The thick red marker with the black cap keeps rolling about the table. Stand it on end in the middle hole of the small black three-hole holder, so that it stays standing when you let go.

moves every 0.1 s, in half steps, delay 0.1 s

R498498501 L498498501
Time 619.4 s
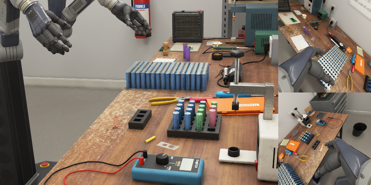C520 R444562565570563533512536407096t515488623i521606624m504606625r487607622l472604602e379581615 L498573659540559430432467434096t515512623i521394624m504394625r487393622l472396602e406582710

Rm500498500
Ri498500500m500481499r500489501l500498501
R498500501i496500500m500456485r500458494l502476507 L498500501
Ri495500500m502445462r502437467l506446496
Rm502459456r503449447l507439468
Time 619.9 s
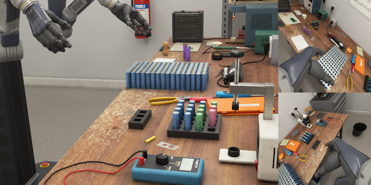C520 R444562564570563533512536407081t515488623i517606624m504562610r488563614l474577609e379581615 L498573659540559430432467434096t515512623i521394624m504394625r487393622l472396602e406582710

Ri498500500m502482469r502476456l505461455
Rr501496479l501489465
Rm500499493l500501483
Rt500501500i500499500r500501495
R508500502498500501500t500509501i500491501r500501496l501500497 L498498501
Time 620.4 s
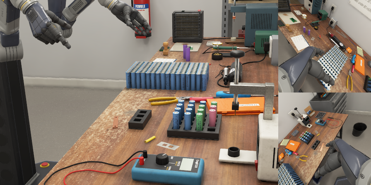C520 R444562565570563533512536407071t515488623i516605624m506544576r490539569l478539561e379581615 L498573659540559430432467434096t515512623i521394624m504394625r487393622l472396602e406582710

R525504506497500502500t500513501i500488501 L498496501
R546510509495502503500t500515501i500485501 L498494501
R565514514493502504500t500513500i500486500 L498494501
R583516519492502505500t500513500i500487500 L498492501
R598520521488504507500t500514500i500488500 L498490501
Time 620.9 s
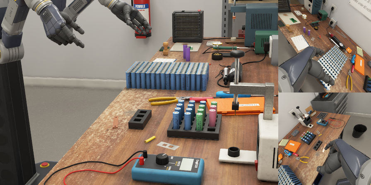C520 R459566567568567529510531406040t515508624i516583625m506543575r490540566l479539560e380582609 L498572659540559430433467434096t515512623i521394624m504394625r487393622l472396602e407582709

R608522522488504507500t500513500i500488500 L498488501
R610522521487504506500t500510500i500490500 L498488501
R610522521487504506500t500507500i500495500 L497486499
R608522522488504507500t500502500i499497500 L497486499
R608522522486504508500t500502500 L497486502
